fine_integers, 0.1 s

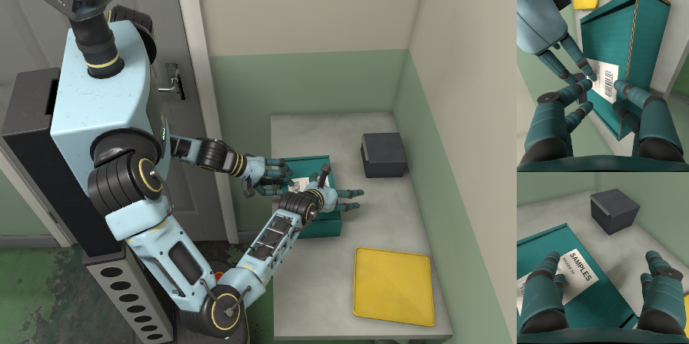R 514 -49 105, 61 55 -57, 72 -69 9, 112, tips 18 -66 131, 19 66 131, -19 66 131, -19 -67 131. L 388 4 107, 82 -12 -56, -56 8 -83, 28, tips 18 22 131, 19 -22 131, -19 -22 131, -19 22 131. Base. Camera 235 -720 1051, 7 63 -77, 98 -17 -5
51368,-4887,10498,-23293,-10528,-12693,11170,1830,-6631,13118,1857,6613,13097,-1857,6604,13112,-1857,-6677,13073,38758,449,10726,-15303,17666,-9352,2785,1827,2212,13081,1857,-2194,13094,-1857,-2230,13085,-1857,2222,13108,0,0,0

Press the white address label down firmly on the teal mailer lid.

51645,-5094,9688,-23487,-10880,-12988,11170,1834,-6627,13121,1857,6609,13101,-1857,6599,13117,-1857,-4983,13572,38705,475,10631,-15319,17688,-9323,2768,1827,2286,13078,1857,-2205,13089,-1857,-2241,13079,-1857,2156,13094,13,6,-1
